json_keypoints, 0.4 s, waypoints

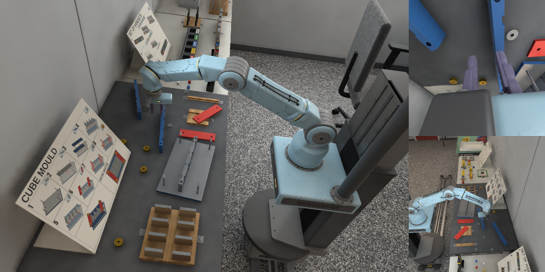R 733 -92 79, 0 1 -100, -99 -10 0, 28. Base. Camera 511 857 928, -1 -70 -71, -99 -8 10
{"arm": {"points": [733.5, -93.0, 199.5, 756.9, -89.9, 79.4, 709.4, -94.7, 79.5]}, "base": [0.0, 0.0, 0.000]}

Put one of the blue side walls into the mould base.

{"arm": {"points": [726.9, -84.5, 220.1, 750.3, -81.3, 100.0, 702.8, -86.4, 100.1]}}
